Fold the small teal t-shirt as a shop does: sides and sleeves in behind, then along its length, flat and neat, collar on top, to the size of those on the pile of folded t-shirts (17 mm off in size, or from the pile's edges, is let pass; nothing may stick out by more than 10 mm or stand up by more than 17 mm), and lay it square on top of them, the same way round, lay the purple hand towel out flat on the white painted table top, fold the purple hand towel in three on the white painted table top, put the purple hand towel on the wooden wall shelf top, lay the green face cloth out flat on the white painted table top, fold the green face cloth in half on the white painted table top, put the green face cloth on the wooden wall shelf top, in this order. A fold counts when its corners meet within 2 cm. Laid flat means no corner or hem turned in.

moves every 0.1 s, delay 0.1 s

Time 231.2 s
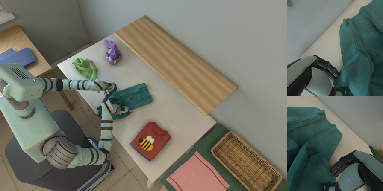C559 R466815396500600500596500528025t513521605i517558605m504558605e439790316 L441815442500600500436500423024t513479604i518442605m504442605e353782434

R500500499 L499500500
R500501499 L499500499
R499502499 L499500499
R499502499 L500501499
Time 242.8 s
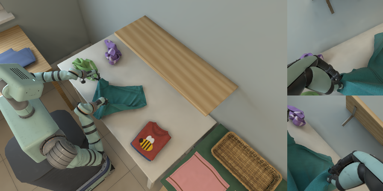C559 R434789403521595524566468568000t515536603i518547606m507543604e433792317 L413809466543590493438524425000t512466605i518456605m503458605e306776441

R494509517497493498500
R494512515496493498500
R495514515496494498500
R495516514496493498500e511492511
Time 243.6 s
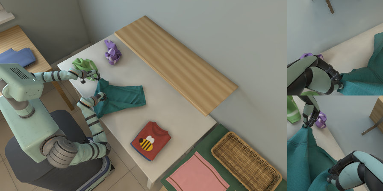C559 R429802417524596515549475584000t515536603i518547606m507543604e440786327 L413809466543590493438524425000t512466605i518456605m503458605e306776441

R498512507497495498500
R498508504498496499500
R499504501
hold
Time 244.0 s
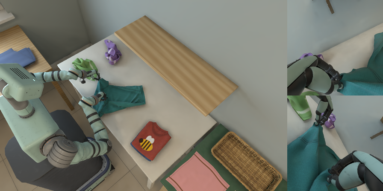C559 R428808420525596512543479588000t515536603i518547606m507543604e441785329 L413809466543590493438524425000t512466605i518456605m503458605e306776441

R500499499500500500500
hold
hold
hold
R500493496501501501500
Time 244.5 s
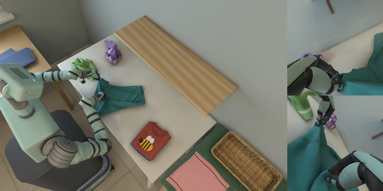C559 R428808421524596511543479588000t515536603i518547606m507543604e441785329 L413809466543590493438524425000t512466605i518456605m503458605e306776441

R501488493502503501500
R503484490503505502500 L500497498500501500500
R504481488504506503500
R505480486505506503500 L500497498
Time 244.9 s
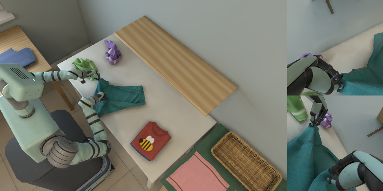C559 R430802417522597514549477584000t515536603i518547606m507543604e439787326 L413809466543590493438524426000t512466605i518456605m503458605e306775442

R505481484505507503500e497505490 L500497498
R505483483505507504500 L500496498
R506486483505507503500 L500496498
R506489482505507503500 L500496497
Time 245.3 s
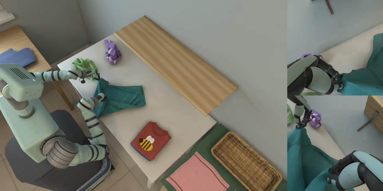C559 R432795410518596520559473576000t515536603i518547606m507543604e437790321 L413808465543590493438524426000t512466605i518456605m503458605e306775442

R506492481504507503500 L500496497500499500500
R506493479504507502500 L500496498
R506494478504507501500 L500495498500499500500
R507495477504507502500e496504482 L499495497
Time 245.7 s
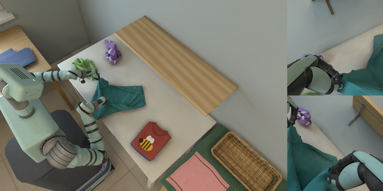C559 R435792402517596524567471568000t515536603i518547606m507542604e434793313 L413807465543590493439524425000t512466605i518456605m503458605e306776441

R507495476504507502500e497504481 L499495497500499500500
R508495476503507502500e496503480 L500495497
R509496476503507502500e496502480 L500495497500499500500
R510497477504508502500e497501479 L499495497
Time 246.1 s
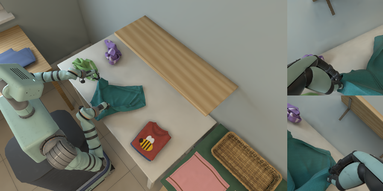C559 R438790392516595528575470559000t515536603i518547606m507542604e433794304 L413805464543590494440524424000t512466605i518456605m503458605e306776441

R511498479504507502500 L499495496500499500500
R513499480504506501500 L499496496
R513500481503506501500 L499497496500499500500
R514502481503505501500 L499497496
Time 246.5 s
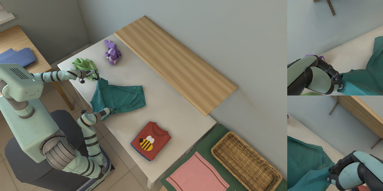C559 R444790383516593532581469549000t515536603i518547606m507542604e432794294 L413804463543590494441523423000t512466605i518456605m503458605e306777440

R514503481504505500500e509493474 L499497496501498500500
R515505481504505500500 L499496495
R515506482503504500500 L498496494500499500500
R514507482503504501500 L498497495500499500500
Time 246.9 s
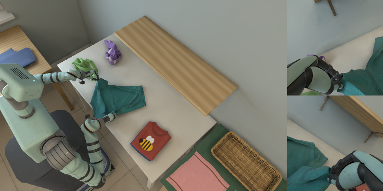C559 R451793376518592536584467542000t515536603i518547606m507542604e436790282 L412803461543590496442524422000t512466605i518456605m503458605e306778439

R514508482504505501500 L498498495500498500500
R513508483504505500500 L498498494
R513508484503505500500e504489478 L498498494500499499500
R513509486502504501500 L498499495500498500500
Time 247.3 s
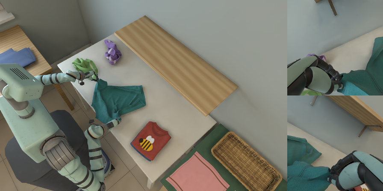C559 R457797368520590539588466534000t515536603i518547606m507542604e437786271 L412803459544590496444524421000t512466605i518456605m503458605e306780436

R514508488502503502500 L498500495
R516508491502503503500 L498501494500499500500
R517509494501503503500 L498503494500498499500e498503496
R519510496501503502500 L497505494e498503495
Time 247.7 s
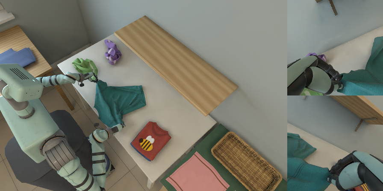C559 R463801365518590541590468530000t515536603i518547606m507542604e438782267 L411804457544590497446524419000t512466605i518456605m503458605e306781435

R521510497502503502500 L497505494500499500500
R521510499502502502500 L498506494500498500500
R519510500501502502500e510494501 L498506495
R516507500501502502500 L497505495
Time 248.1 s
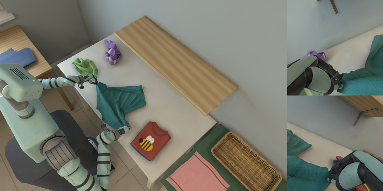C559 R473807365516589542592471525000t515536603i518547606m507542604e442779265 L410807454544590498448524418000t512466604i518456605m503458605e305783431

R511505501 L498503497500499500500
R505502501500501500500 L499501498
hold
R499498499
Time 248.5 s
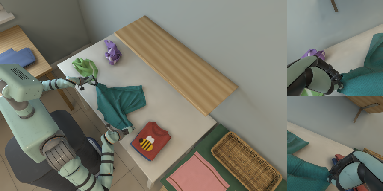C559 R477808365516589542593472524000t515536603i518547606m507542604e444779266 L410809454544590499449524417000t512466604i518456605m503458605e305784429

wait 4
R499499500
hold
hold
hold
R500501500497501502500 L499501500501500503500
R500504500494501503500 L499504500501499507500
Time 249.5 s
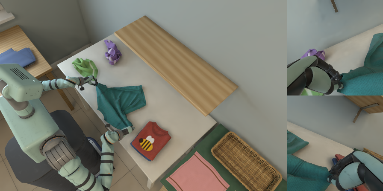C559 R476809365516590541593473524000t515536603i518547606m507542604e443779266 L410809454543590499449524417000t512466604i518456605m503458605e305784429

R501508500490502504500 L500507501501498511500
R501510500487503505500 L500509501502498513500
R501508500488502505500 L500508501502498512500
R500505500491501503500 L500505500501498509500
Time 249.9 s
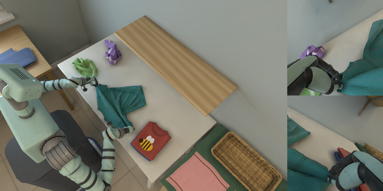C559 R477813365510596525596484525000t515536603i518547606m507542604e445782274 L410813454526597502448516416000t512466605i518456605m503459604e312786430

L499502500
hold
hold
R500499500
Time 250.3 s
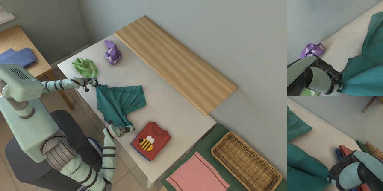C559 R477814365509597521596486525000t515536603i518547606m507542604e445783275 L409814455522597503448514416000t512466605i518456605m503459604e313786430

hold
hold
Rt503530482 Lm501511494
R500498499t501521489i498483492m497495497 L500498500t504474486i498515492m500505496
R501498499499501500500t499501498i499498497m497506499 L500497500500500501500t502495497i499499498m500493500
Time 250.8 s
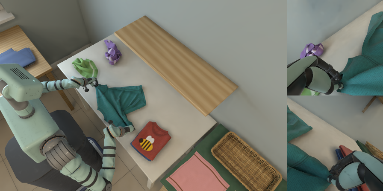C559 R477814365509597521596486525000t515536603i518547606m507542604e445783275 L409814455522597503448514416000t512466605i518456605m503459604e313786430

Rt498487501i499509499m498514501 L500497500t501511500i499488500m500485501
R501498500t498484502i499511500m499516502 Lt500514500i499486500m501485501
Rt498484502i499511501m500512502e505498500 Lt500516501i499487501m501488501
Rt499492501i500505501m500504501 Lt500507500i500494500m500495500
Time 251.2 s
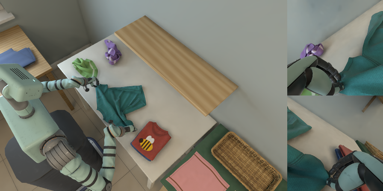C559 R478814365509598520596486524018t513525604i518556605m503556605e446783276 L410814455521598503448514416018t513475604i517445605m503444605e314787430

Rt500498500i500501500 Lt500502500i500499500m500499500
Ri500499500m500499500 Lt500499500m500501500
L499498500
R500498499i500499500 L499497500i500501500
R502492498500499500500 L499492502
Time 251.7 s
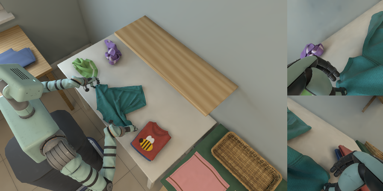C559 R478814365509598520596486524025t513521604i517558605m504558606e446783276 L410814455521598503448514416025t513479604i517442605m504442605e314787430

R504486497500497500500 L498486505500502499500e498493510
R505480499499494500500 L500480506500506500500
R506475503499491499500 L505475505501509501500
R506473509498489499500 L514473502502512501500
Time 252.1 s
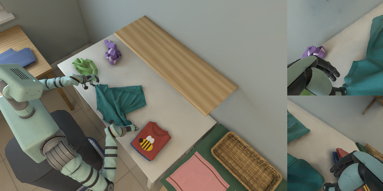C559 R480807365508598520594486531025t513521604i518558605m504558606e451779275 L410807457522598501443514419024t513479604i517442605m504442605e314783436

R506474514497487499500 L521474498502515502500
R506476517497485499500e525482510 L526476495502516502500
R505479519498485499500e524481511 L529479494502516502500
R504484519499486499500 L529484493502516502500
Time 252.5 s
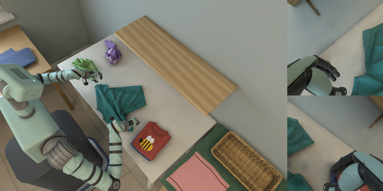C559 R482797371506598517585486550024t513521604i518558605m504558606e461772279 L420797456519598500426514435024t513479604i517442605m504442605e324777445

R504488517499488499500 L528488492501515501500
R503490517499488499500 L527490491501514500500
R502492518499488499500 L528491491502514500500
R502494518499489499500 L529493490502514500500
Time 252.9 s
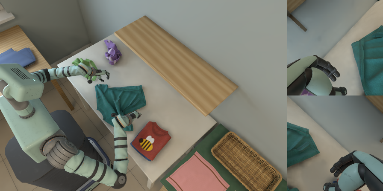C559 R484792379504599516574486566024t513521604i518558605m504558606e466767285 L433792453516599499413514453024t513479604i517442605m504442605e336773450

R502494517499489499500 L530494489501514500500
R502495517499490499500 L530495488501513500500
R501496517500490499500 L528496488501512500500
R500497514500492499500 L523497490501510500500
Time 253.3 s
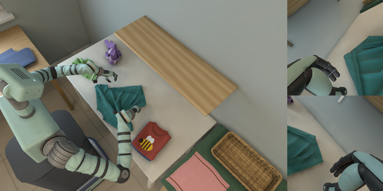C559 R485791388503599514562487577024t513521604i518558605m504558606e470765290 L447791448515599498405514473024t513479604i517442605m504442605e348769451

R499497509500495499500 L516497493501507500500
R499498504500497499500 L508497496501504499500
R499498501
hold
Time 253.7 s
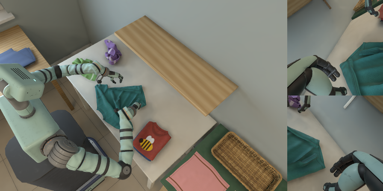C559 R486791391503599514556486582024t513521604i518558605m504558606e471764293 L453790446515599498403514482024t513479604i517442605m504442605e352768450

hold
L499499499
hold
B504500500
B516500500
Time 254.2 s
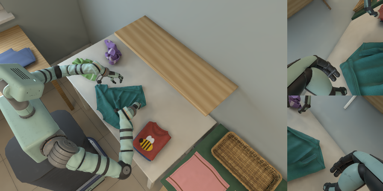C559 R486791391504599514556486582024t513521604i518558605m504558606e471764293 L453790446515599498403515482024t513479604i517442605m504442605e353768451

B530500500
L503502504499500501500 B538500500
B538500500
B529500500
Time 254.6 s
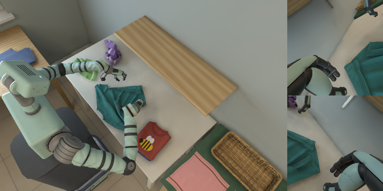C559 R496791400503599514556486582024t513521604i518558605m504558606e482764303 L463790455515599497403514482024t513479604i517442605m504442605e364768460

B514500500
L492492493
hold
hold
